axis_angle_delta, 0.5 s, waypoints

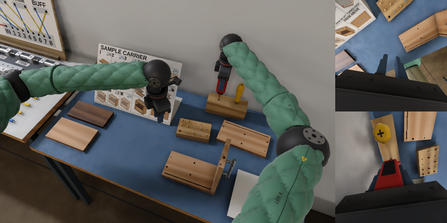R 1021 -144 172, 0 0 -100, -100 -8 0, 42. L 691 26 235, 0 0 -100, -68 -73 0, 21. Base. Camera 181 -216 931, 60 24 -76, 37 -93 0

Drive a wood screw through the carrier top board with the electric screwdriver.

right position: -2.4 -2.7 9.6; rotation: -0.29 0.95 -0.09 0.2; gripper: 3.2
left position: -0.6 -7.5 1.6; rotation: 0.00 -0.03 1.00 12.6; gripper: 3.0
base: 0.0 0.0 0.1
